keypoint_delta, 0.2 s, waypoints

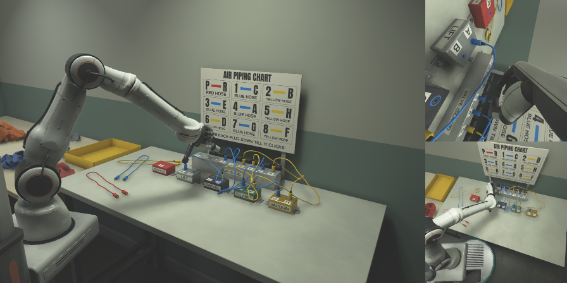R 26 465 1359, 75 49 44, -52 5 85, 7, tips 24 46 154, 25 87 156, 9 62 105, -14 57 93, -31 56 85. Base. Camera 596, 0 30 95, 100 -1 0

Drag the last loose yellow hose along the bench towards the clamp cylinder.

R452486476493508505500507494t501507497i501493497m500500496r500500496l501500496 B500500500
